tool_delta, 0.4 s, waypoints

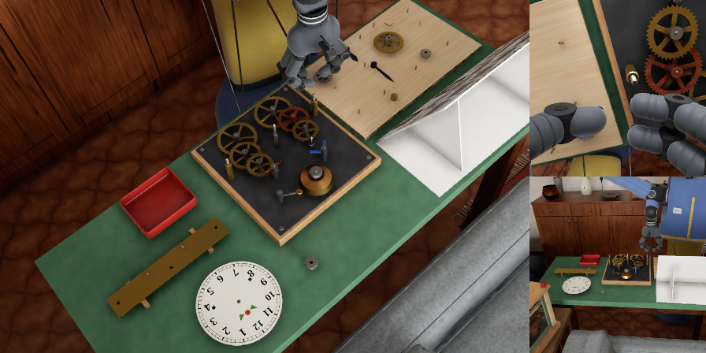R 17 986 877, 0 100 1, -93 1 -36, 18, tips 0 -21 158, 15 20 160, -15 20 160. Camera 1929, -8 84 53, 100 10 0

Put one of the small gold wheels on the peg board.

R561544518499501499500t500500500i500500500m500499500
